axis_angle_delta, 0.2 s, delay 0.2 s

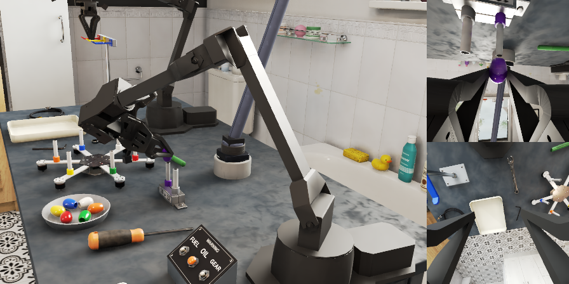R 300 -468 323, 0 3 -100, 0 100 3, 66. L 202 79 112, -83 -21 -51, 24 -97 1, 23. Camera 451 988 452, -35 -88 -32, -93 36 3

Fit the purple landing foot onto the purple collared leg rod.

right position: 0.0 0.0 0.0; rotation: 0.48 -0.78 -0.41 0.1
left position: -0.1 -0.1 -0.2; rotation: -0.95 0.23 -0.20 0.3; gripper: 1.9
